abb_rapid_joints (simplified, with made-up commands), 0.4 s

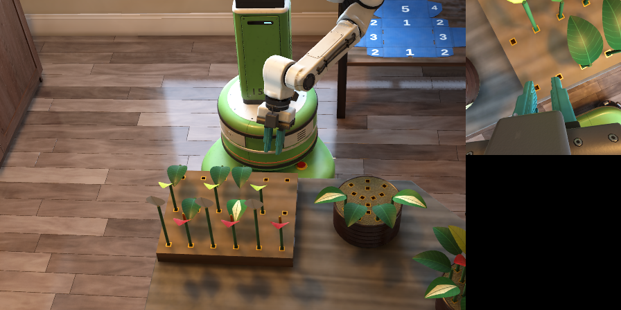R joints -93 66 115 122 -48 -64 -22, 668 93 942, 35 -10 -93, -28 -96 0, 22. Torso joints 582. Base. Camera 2089 247 2351, -70 -13 -71, -11 99 -8
MoveAbsJ [-93.0,65.5,114.8,121.8,-48.1,-64.0,-22.0], v10, fine, tool0;
g_MoveTo 22.5;
Set_torso [582.2];
Set_base [0.0,0.0,0.0];

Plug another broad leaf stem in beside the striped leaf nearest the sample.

MoveAbsJ [-92.4,52.5,120.7,127.3,-29.2,-77.4,-42.6], v300, fine, tool0;
Set_base [-0.1,0.1,0.0];
